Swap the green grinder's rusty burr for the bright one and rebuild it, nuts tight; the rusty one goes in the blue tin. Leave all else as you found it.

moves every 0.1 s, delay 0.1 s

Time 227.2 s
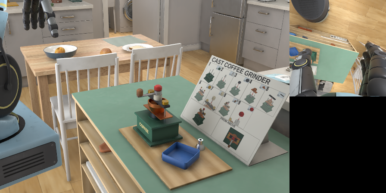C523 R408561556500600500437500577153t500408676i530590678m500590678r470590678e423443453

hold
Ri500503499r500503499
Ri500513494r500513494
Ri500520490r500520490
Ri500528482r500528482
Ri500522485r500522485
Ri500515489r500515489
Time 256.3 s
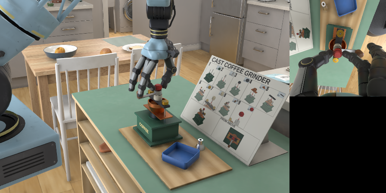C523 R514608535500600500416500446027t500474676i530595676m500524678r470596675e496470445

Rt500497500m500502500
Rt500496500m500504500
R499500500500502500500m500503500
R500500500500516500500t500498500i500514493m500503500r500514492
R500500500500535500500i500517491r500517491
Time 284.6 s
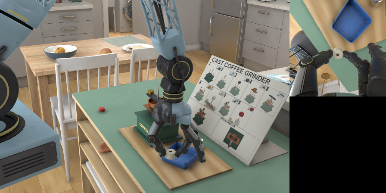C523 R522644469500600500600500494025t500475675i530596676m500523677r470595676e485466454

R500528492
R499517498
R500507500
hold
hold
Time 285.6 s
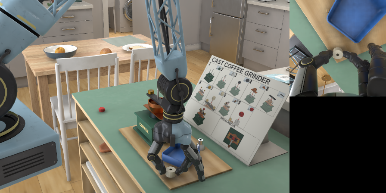C523 R522655467500600500600500494026t500474675i530596676m500524678r470595676e494474456

R500505500m500500499
Rm500500499
Rt500500499m500501499
R500500500500501500500t500498500m500502500
Rt500493500i500509495m500507500r500510495
Rt500487500i500517490m500512500r500517491
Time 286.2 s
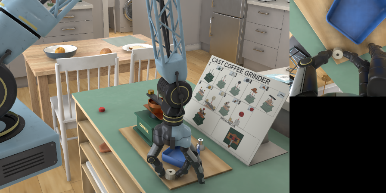C523 R522656467500600500600500493031t500472675i530596676m500526677r470595676e494475456

Rt500487500i500517490m500512500r500517491
Rt500492500i500516489m500508500r500516489
Ri500514490r500514489
R500494501i500511491r500511491
R500483502
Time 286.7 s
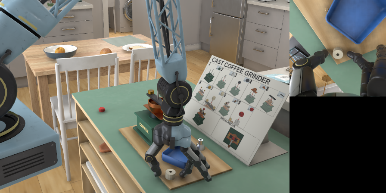C523 R522656467500600500600500493056t500460675i530620661m500538677r470619661e494475456

R498470509500501499500t500503501m500497501r500504497
R496461520500503500500t500506501m500494501
R494459533500505500500t500510500m500490500
R493462542499507500500t500505500m500495500
R491465548499507500500t500505500m500495500
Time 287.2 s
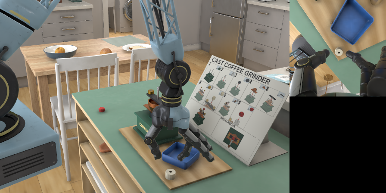C523 R520639477500600501599500488043t500466676i530624657m500532678r470625657e476463460

R491466550500507500500t500505499i500499501m500493498r500499501
R491466549500507500500t500502500i500501500m500499500r500501500
R492466548500508500500t500504499i500500501m500495499r500500501e469491511
R492466550500507500500t500500501i500500499m500501501r500500499e472493509
R492466550500507500500t500500501r500499500
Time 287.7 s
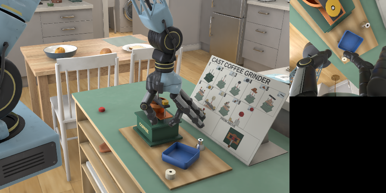C523 R516622501501600500597499474034t500470676i530624658m500527677r470624657e458458466

R491467549500507501500t500499500i500501499r500501499
R491467549500507500500
R492466549500508500500
R492466549500508500500
R491471550500507500500
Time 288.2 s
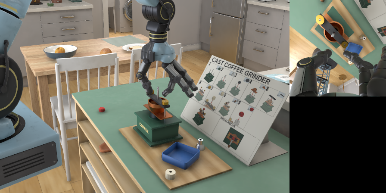C523 R512604526500600500592500461035t500470676i530625657m500528678r470625656e447457472

R491480552500507500500
R492498546500507500500
R495524531500505500500
R498537515
R499534505
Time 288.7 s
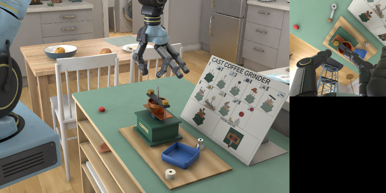C523 R508604547500600499588499452035t500470676i530625657m500528678r470625657e445465483

R500520501
R500509499501500500500
hold
hold
hold
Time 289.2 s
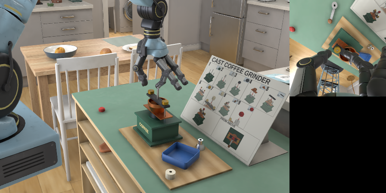C523 R508611548500600500588500452035t500470676i530625657m500528678r470625657e447467485

R499507500
R499513499t500501500m500498500
R499517499t500505500m500495500
R500514499
R500509499m500495500
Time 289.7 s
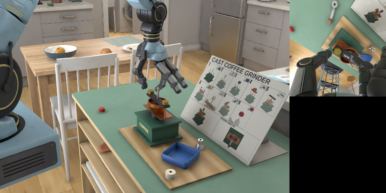C523 R508616548500600500588500452030t500472676i530625657m500525678r470625657e448469488

Rt500504500m500495500
Rt500504500
R500499500500498500500t500501500m500499500
R500500500500489500500t500503499i500498502m500494498r500498502
R500500500500478500500t500506498i500493506m500489496r500493506
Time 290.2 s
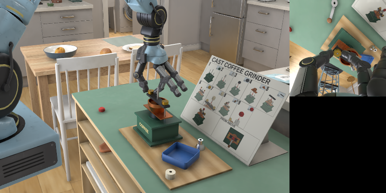C523 R508617548500600500589500454022t500476676i530625657m500521678r470625657e449470487

R500500500500471500500t500509497m500485494r500493506
R500499500500468500500i500492506r500492506
R500499500500461501500t500509497i500492506m500486495r500492506
R500499500500453501500i500492506r500492506
R500499500500448501500i500492505r500492505
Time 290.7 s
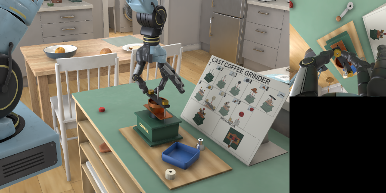C523 R508617548500600500600500510019t500477675i530614665m500519677r470615665e456468483

R499499500500446500500i500492505r500492505
R500500499500446500500i500492505r500492505
R500500499500446501500i500492505r500492505
R500499499500447501500i500492505r500492505
R500499499500447501500i500493503r500492504
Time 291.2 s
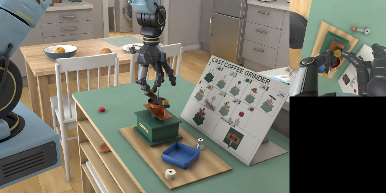C523 R508617548500600500550500587019t500477675i530603673m500519678r470603672e467468476

R500499499500453500500t500505498i500498501m500491497r500497501
R500500500500471500500t500501499i500503498m500498499r500503498
R500500500500496500500t500499500i500505498m500501500r500506497
R500500500500524500500i500504498
R500500499500544500500t500499500
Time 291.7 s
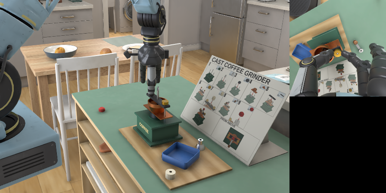C523 R508617548500600500504500600022t500476675i530602673m500521678r470602673e470469473

R500499500500553500500m500501500
R500499500500555500500t500498500m500502500
R500500500500554500500
R500500500500554500500
R500500500500553499500i500507496m500501500r500507496
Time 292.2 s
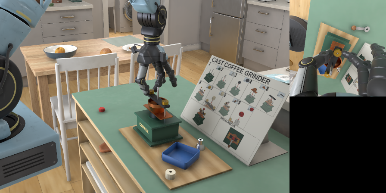C523 R508617548500600500582500557025t500474675i530603673m500523678r470603672e460468480

R500500499500553499500i500514491m500501500r500514491
R499500499500553499500t500502500i500521485m500497500r500520485
R500500500500554500500t500504500m500496500r500516488
R500500500500547500500
R500500500500528499500t500501501m500499500
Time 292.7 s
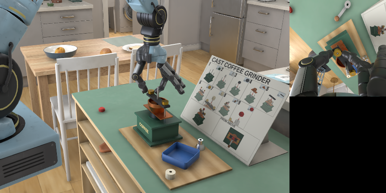C523 R508617548499600500594500466022t500476675i530623659m500521678r470623658e450469487

R500499500500504499500t500502499i500500499m500494498r500499501
R500499500500476500500t500506498i500496503m500489496r500495504
R501500500500456500500t500509497i500492506m500484494r500493506
R500500500500446500500i500492506r500493506
R499500500500446501500t500509497i500492506r500492506
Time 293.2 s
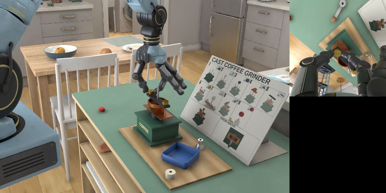C523 R508617548500600500600500490018t500477675i530619661m500519677r470620661e454468484

R500500500500446501500i500492506r500492506
R500500500500446501500i500492505r500492506
R500500499500446500500i500492505r500492505
R500500499500447500500i500492505r500492505
R500500499500447500500i500492505r500495503
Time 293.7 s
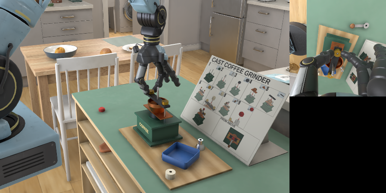C523 R508617548500600500565500576018t500478675i530607669m500519677r470608670e465468477

R500500500500447501500i500492504r500494503
R500500500500453501500i500491504r500495503
R500500499500472500500
R500500499500490500500i500496502r500496502
hold
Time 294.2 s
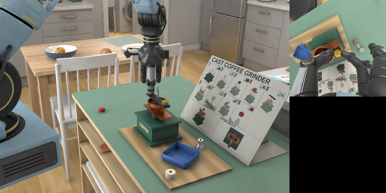C523 R508617548500600500498500600018t500478675i530596675m500519677r470601674e472469472

hold
Rr500498501
Rt500507498m500488496
Rt500503499m500494498r500499500
Rt500499500m500500501r500501500
R500500500500515500500m500501500
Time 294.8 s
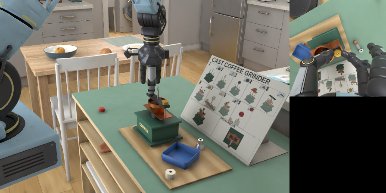C523 R508617548500600500499500600019t500477675i530595676m500520678r470597676e472469472

R500500500500535500500t500499500
R500500500500550500500t500499500m500500499
R500499500500554500500t500498500m500501499
R500499500500554500500t500498500
R500500500500553499500
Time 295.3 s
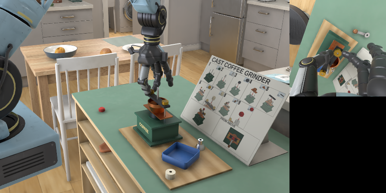C523 R508617548500600500570500571024t500475675i530595676m500522677r470598676e463468478

R500500500500553499500i500512494m500502500r500511493
R500500500500554499500i500517491r500517489
R500500500500554500500t500501501i500528482m500500501r500525482
R500500500500553500500t500504500m500496500
R500500500500552500500
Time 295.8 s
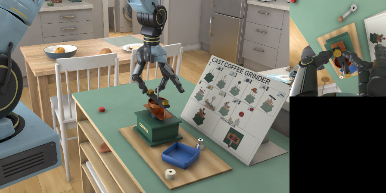C523 R508617548500600500599500484025t500475676i530620661m500523678r470621660e453469485

R500499500500538499500t500502499m500498499
Rt500504499i500499501m500494498r500498502
R500500500500489500500t500508497i500494505m500488495r500493506
R500500499500465500500t500509497i500491508m500486495
R500500499500450500500t500509497i500491507r500492506
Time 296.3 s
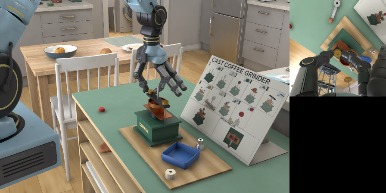C523 R508617548500600500596500472020t500477675i530619662m500520677r470619662e451469486

R500500499500446500500i500492506r500492506
R500500500500446501500i500492506r500492506
R500500500500446501500i500492505r500492505
R500500500500446500500i500493505r500492505
R500500500500446500500i500496502r500492505
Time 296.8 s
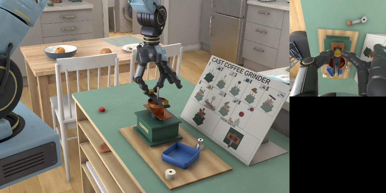C523 R508617548500600500578500562019t500478675i530607671m500520677r470607670e462468479

R500500500500446500500i500496502r500492505
R500500500500447501500i500499500r500493504
R500500499500448501500t500507498i500497501m500489497r500496502
R501500500500462500500t500503499i500500501m500495499r500501499
R501500500500482500500t500499500i500501500m500499500r500504498
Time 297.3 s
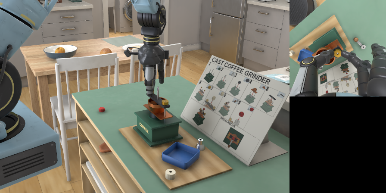C523 R508617548500600500502500600020t500477675i530604672m500520677r470600675e472469472

R500500500500511500500m500501500
R500500500500536500500t500499500i500501499
R500500500500550500500t500499500i500501499m500501500
R499500500500554500500i500501499
R500500499500554500500i500500499
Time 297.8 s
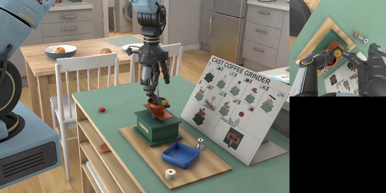C523 R508617548500600500555500583024t500475676i530600675m500522678r470604673e465468477

R500500499500554500500i500500499m500501499
R500499500500554500500i500500499m500500499
R500500500500553499500t500499500i500512493m500501500r500505497
R500500500500553499500t500501500i500530479m500501501r500521484
R500500500500553499500t500499500m500498501
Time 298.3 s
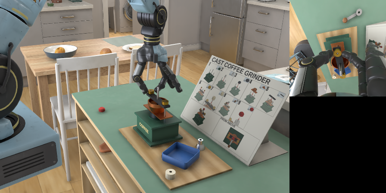C523 R508617548500600500600500504025t500475676i530605673m500523677r470609669e455468483

R500499500500553500500m500497501
R500500500500538500500t500501500m500499500r500506495
R500500500500517500500t500505499i500503497m500495498r500499501
R500500500500489500500t500509498i500498502m500489496r500493505
R500499500500465500500t500510497i500493506m500486495r500493506
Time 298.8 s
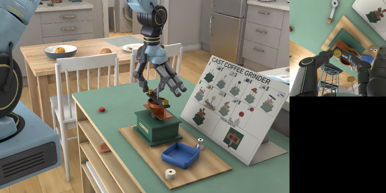C523 R508617548500600500590500457021t500476675i530620661m500521677r470622659e449469487

R500499500500450500500i500492506r500492506
R500500499500446500500t500509497i500491506m500487495r500492506
R500500499500446500500i500493505r500492506
R500500499500446500500i500492505r500492505
R500500500500446500500i500492505r500492505
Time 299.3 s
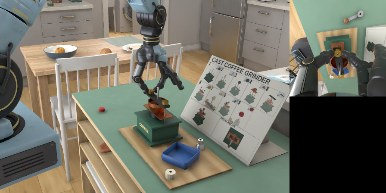C523 R508617548500600500589500546018t500478675i530609669m500519677r470610668e459468480

R500500500500446501500r500492505
R500500500500447501500i500495503r500492505
R501500500500447501500i500496502r500492504
R500500500500447500500i500496502r500493504
R500500500500462500500
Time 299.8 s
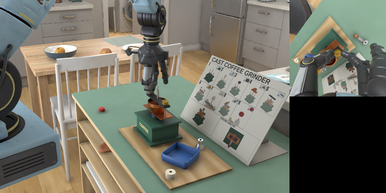C523 R508617548500600500514500599018t500478675i530600674m500519677r470599674e470468473

R500500500500482500500i500497501r500496502
hold
hold
Ri500497501m500489496
R501500500500504500500t500504499i500499500m500495498
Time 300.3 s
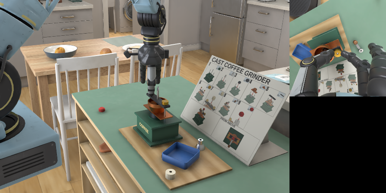C523 R508617548500600500499500600018t500478675i530597675m500519677r470595677e472469472

R501500500500521500500t500499500i500501500m500500501r500501500
R500500500500540500500m500501500
R500500500500552500500t500499500
R500500500500554500500t500499500m500500499
R500500500500554500500t500499499m500501499
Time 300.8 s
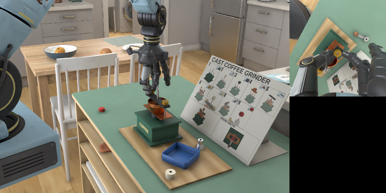C523 R508617548500600500560500580023t500476676i530598675m500521678r470596676e465468477

R500500500500554499500
R500500499500553499500t500499500m500501500
R500499499500553499500
R500499500500553500500t500498501i500527482m500500501r500529480
R500500500500554500500m500497501
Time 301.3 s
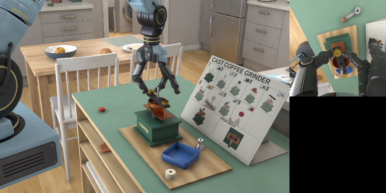C523 R508617548500600500600500498025t500474675i530602673m500522677r470600674e454468484

R500500500500550500500
R500500500500532499500t500502499m500498499r500509493
R500500500500509499500t500507498i500498502m500493497r500498502
R499500500500481500500t500510497i500493506m500487495r500493506
R500500500500459500500t500510497m500487495
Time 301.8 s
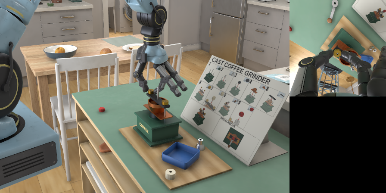C523 R508617548500600500592500461021t500476675i530622660m500520677r470621660e450469487

R500499500500448500500t500508498i500492506r500492506
R500499500500446500500i500492506m500488496r500492506
R500500500500446501500i500492506r500492506
R500500499500446501500i500492505r500492505
R500500499500446500500t500508498i500493505m500487496r500492505
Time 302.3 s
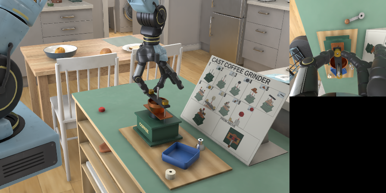C523 R508617548500600500586500551018t500477675i530610669m500519677r470610669e460468480

R500500499500447500500i500495503r500492505
R500500500500447500500i500495503r500492505
R500500500500447501500i500499500r500493504
R500500500500450501500t500505498i500501500m500490496r500497501
R500500500500467500500t500502499m500497499r500502499
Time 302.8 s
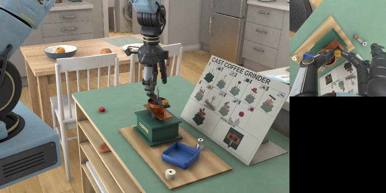C523 R508617548500600500510500599018t500478675i530605672m500519677r470599675e471468473

R500500499500490500500t500500499m500501500r500505497
R500500499500519500500t500499500r500504498
R500501500500541500500m500501500
R500500500500552500500t500499500
R500500500500554500500t500498500m500501500
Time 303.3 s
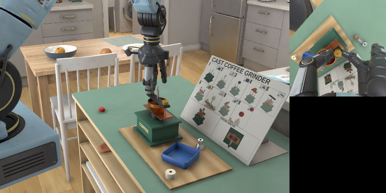C523 R508617548500600500543500590023t500476675i530605672m500522678r470604672e467468475

R501499500500554500500
R500500500500554500500
R499500500500554499500i500508495m500502500r500510493
R500500500500554499500r500512492
R500499500500553499500t500501501i500518486m500498500r500520485
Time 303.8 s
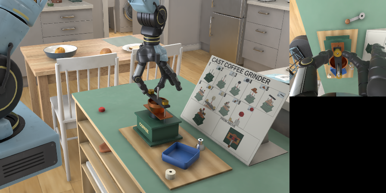C523 R508617548500600500599500516026t500474675i530610669m500524678r470610668e456468482

R500500500500553500500t500503501m500495500
R500500499500550500500i500511491
R500500500500533500500t500501500m500498500r500503497
R500500500500509499500t500504498i500499500m500493497r500498502
R500500500500480500500t500508497i500495505m500488495r500493506
